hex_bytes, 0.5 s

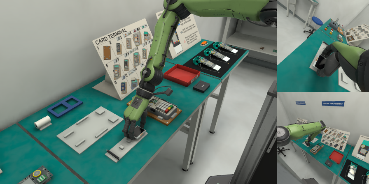R -6 603 605, -2 100 -3, -63 -3 -78, 52, tips 15 14 124, 24 80 125, 6 80 126, -10 43 55. Base. Camera 1443, 0 57 82, 100 0 0

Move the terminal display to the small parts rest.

8008008008008008005947F371081480389480280489980F800800800800800800
